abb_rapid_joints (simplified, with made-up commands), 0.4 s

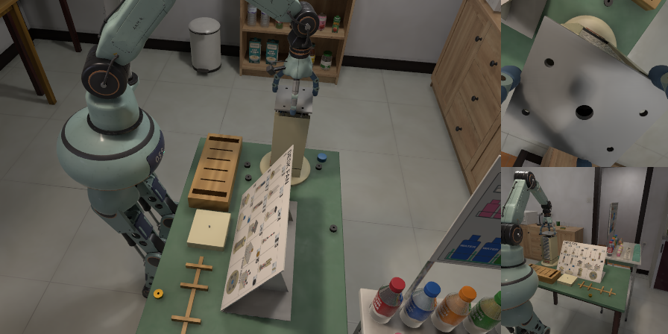R joints -15 29 90 -2 56 -74, 522 138 326, 1 -1 -100, -1 100 -1, 129, tips 0 -72 148, 63 37 147, -63 36 147. Torso joints 315. Base. Camera 510 -884 1041, -8 69 -72, 99 14 3
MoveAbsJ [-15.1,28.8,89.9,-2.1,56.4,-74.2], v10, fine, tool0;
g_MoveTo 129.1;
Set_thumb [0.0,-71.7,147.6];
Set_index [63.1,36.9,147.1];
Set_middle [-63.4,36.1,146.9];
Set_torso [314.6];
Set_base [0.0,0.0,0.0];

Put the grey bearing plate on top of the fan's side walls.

MoveAbsJ [-15.0,28.9,90.3,-2.2,55.9,-74.3], v20, fine, tool0;
g_MoveTo 114.4;
Set_thumb [0.0,-64.0,148.8];
Set_index [44.3,30.3,150.1];
Set_middle [-44.3,29.0,149.9];
Set_base [-0.1,0.2,0.0];
